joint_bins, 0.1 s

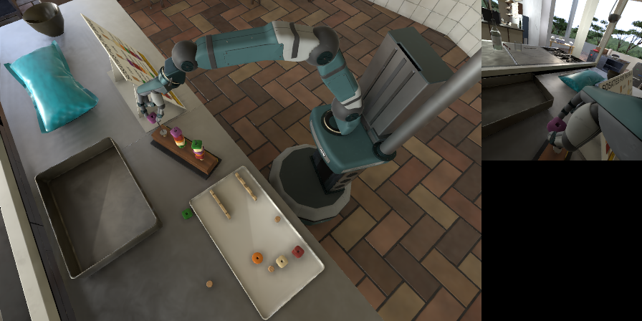R joints 6 28 66 42 39, 759 -37 202, 26 36 -90, 81 -59 0, 17, tips 15 23 124, 15 67 125, 7 45 63. Torso joints 504. Camera 583 477 810, -9 -43 -90, -97 23 -1

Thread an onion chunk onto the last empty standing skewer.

130 128 128 127 127 5 128 128 128 128 128 128 128 128 128 128
